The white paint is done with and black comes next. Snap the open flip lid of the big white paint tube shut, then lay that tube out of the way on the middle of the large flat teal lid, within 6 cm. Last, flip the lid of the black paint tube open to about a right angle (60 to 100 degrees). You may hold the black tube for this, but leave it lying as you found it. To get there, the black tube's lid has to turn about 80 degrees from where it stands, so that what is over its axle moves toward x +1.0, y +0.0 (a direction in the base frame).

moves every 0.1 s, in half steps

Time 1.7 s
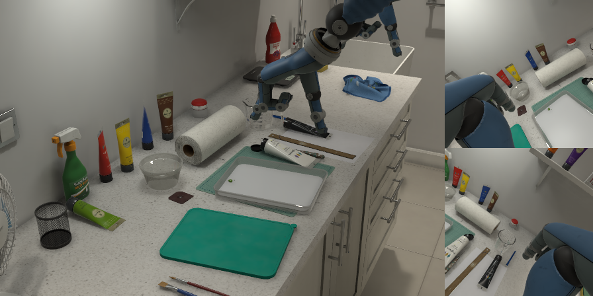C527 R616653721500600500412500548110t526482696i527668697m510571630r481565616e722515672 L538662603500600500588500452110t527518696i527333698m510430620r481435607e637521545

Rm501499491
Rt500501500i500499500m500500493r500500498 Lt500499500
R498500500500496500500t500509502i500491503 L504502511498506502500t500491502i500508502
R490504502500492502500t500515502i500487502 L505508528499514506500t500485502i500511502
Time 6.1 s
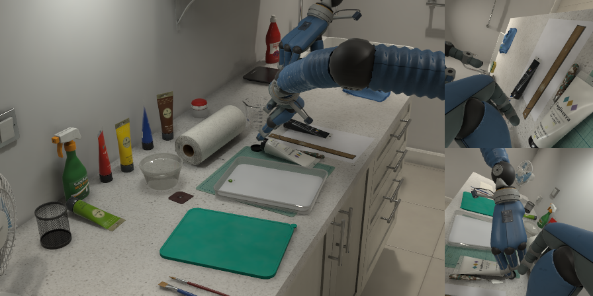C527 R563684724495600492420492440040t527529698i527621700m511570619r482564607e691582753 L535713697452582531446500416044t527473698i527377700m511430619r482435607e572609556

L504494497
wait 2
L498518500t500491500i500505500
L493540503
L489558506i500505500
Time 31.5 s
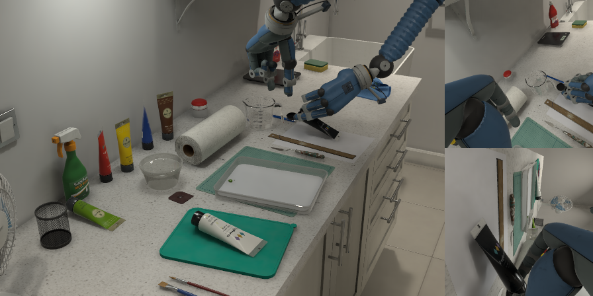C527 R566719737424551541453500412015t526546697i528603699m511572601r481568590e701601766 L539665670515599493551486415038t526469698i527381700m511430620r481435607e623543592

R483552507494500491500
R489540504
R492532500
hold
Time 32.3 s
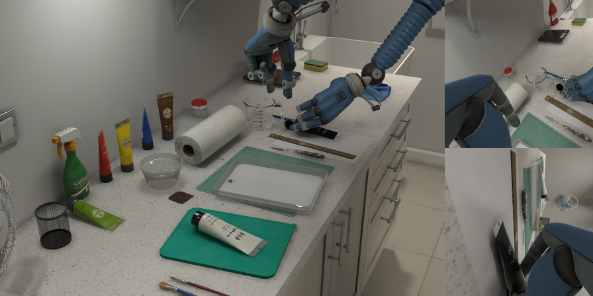C527 R564728739426555539453499412015t526546697i528603699m511572601r481568590e699609766 L538665667515598492550485415038t526469698i527381700m511430620r481435607e623543591

hold
hold
L500498498
L500500498
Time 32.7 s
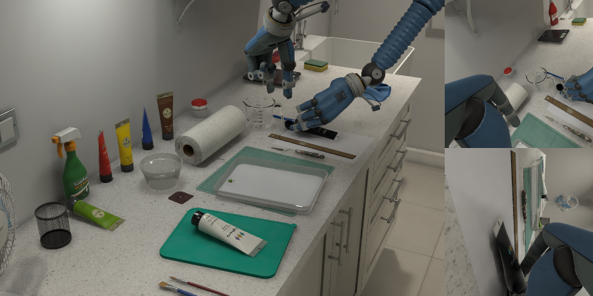C527 R564728739426555539453499412015t526546697i528603699m511572601r481568590e699609766 L538665667515598491550485415038t526469698i527381700m511430620r481435607e623543591

hold
Rt505531491 L502498498
hold
hold
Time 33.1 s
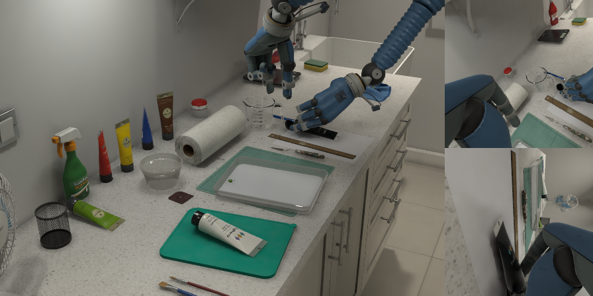C527 R564728739426555539453499412015t526546697i528603699m511572601r481568590e699609766 L538665667515598491550485415038t526469698i527381700m511430620r481435607e622543591

Rt503519495i503481494
Rt500503499i500497499
Rt500499500i500501500
Rt500498500i500502500
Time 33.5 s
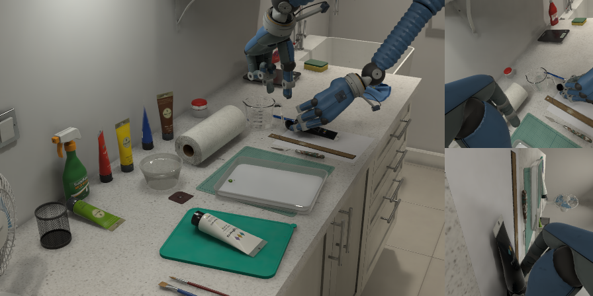C527 R564728739426555539453499412018t526544697i528604700m511572601r481568590e699609766 L538665667515598491550485415038t526469698i527381700m511430620r481435607e623543591

Rt500497500i500503500
Rt500495500i499506500m500499503r500499502
Rt500488500i498512500m500499509r500498508
Rt501491500m500497512r500498508
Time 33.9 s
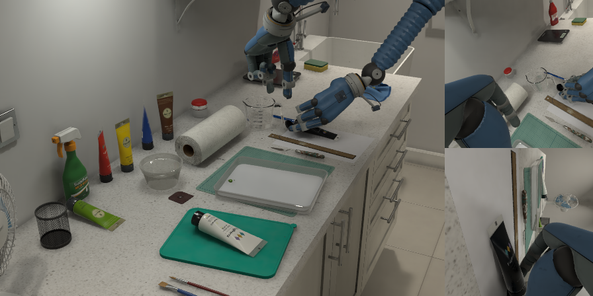C527 R564728739426555539453499412028t526537698i527612700m511571606r482567593e699609766 L538665667515598491550485415038t526469698i527381700m511430620r481435607e623543591

Rm500499511r500499509
Rm500500503r500499508
R503490495m500500504r500499506
R509474492m499500504r500499504
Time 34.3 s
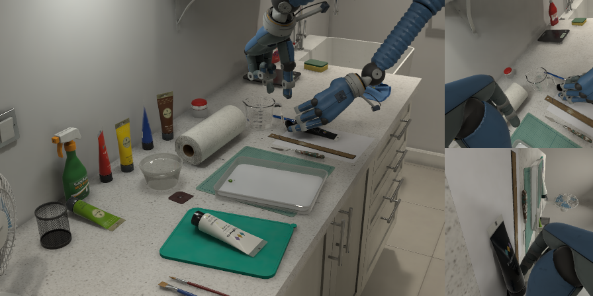C527 R564728739426555539453499412036t527532697i526618700m511570615r482565605e699609766 L538665667515598491550485415038t526469698i527381700m511430620r481435607e623543591

R518452486
R531422480m500501502
R542400474
R551380468e537400493
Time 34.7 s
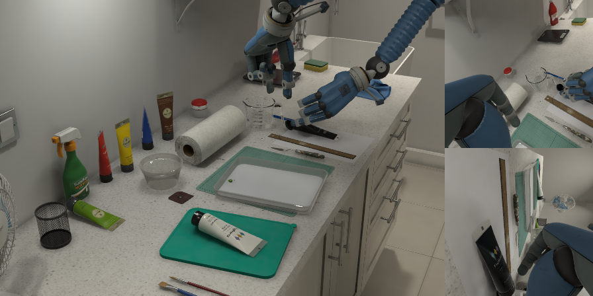C527 R567720737426554539453499412036t527532697i526619700m511570619r482565606e702601766 L538665667515598491550485415038t526469698i527381700m511430620r481435607e622543591

R555380467m500500501e541400490
R549392470e539414489
R538418476e529436490
Re513466493
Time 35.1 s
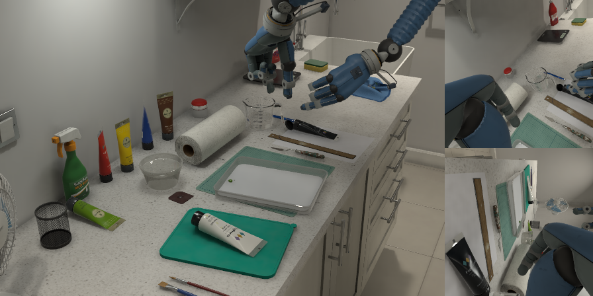C527 R575703733426554539453499412036t527532697i526619700m511570619r482565606e709586765 L538665667515598491550485415038t526469698i527381700m511430620r481435607e622543591

R511474492
R503490495
hold
hold
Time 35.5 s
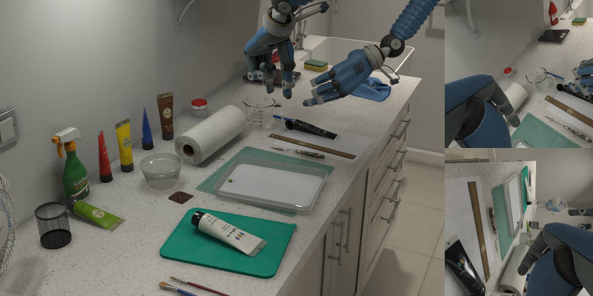C527 R576701732426555539453499412036t527532697i526619700m511570619r482565606e710583764 L538665667515598491550485415038t526469698i527381700m511430620r481435607e622543592

hold
hold
hold
R501494496
hold
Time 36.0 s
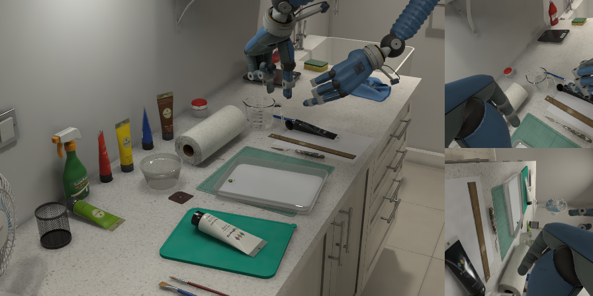C527 R576701732426555539453499412036t527532697i526619700m511570619r482565606e710583764 L538665667515598491550485415038t526469698i527381700m511430620r481435607e622543592

hold
hold
R488498492492492491500
R475502495484486483500
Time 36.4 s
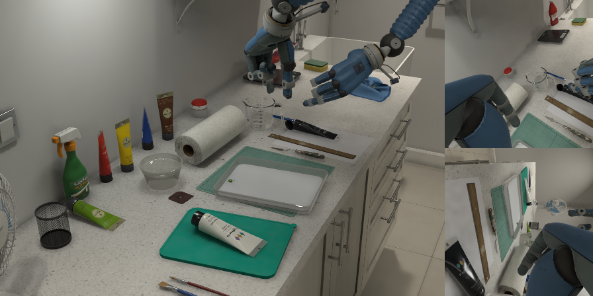C527 R575701731426556537454499411036t527532697i526619700m511570619r482565606e710583764 L538665667515598492550485415038t526469698i527381700m511430620r481435607e622543591

R467504496481482477500
R471504510481484477500
R477502517484486481500
R481502520484488483500
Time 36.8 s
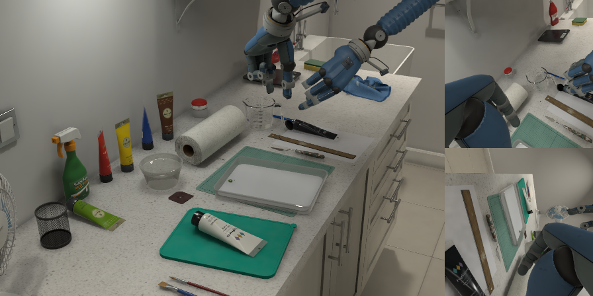C527 R570703731432569526462497408036t527532697i526619700m511570619r482565606e716599772 L538665667515599492551485415038t526469698i527381700m511430620r481435607e622543591

R477502519480486479500
R470506514475482476500
R461508509470478473500
R456512504470476471500
